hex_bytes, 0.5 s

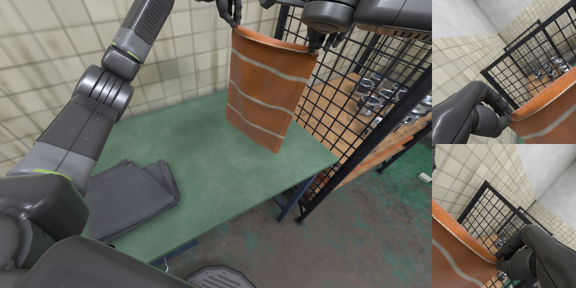R 236 185 476, 23 89 40, 44 -46 77, 0, tips 16 39 125, 22 53 126, 5 51 124, -12 47 121, -28 49 109. L 54 185 649, 35 89 30, -68 46 -57, 0, tips 16 -41 124, 22 -54 126, 5 -55 127, -13 -47 122, -28 -49 109. Base. Head 20 49. Camera 1480, 0 75 66, 100 0 0

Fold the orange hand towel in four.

83065D97F860803800FEC80080080080080080080080080080080080080080080081E9A697E79080B7F5FFF800800800800800800800800800800800800800800800800800800800800
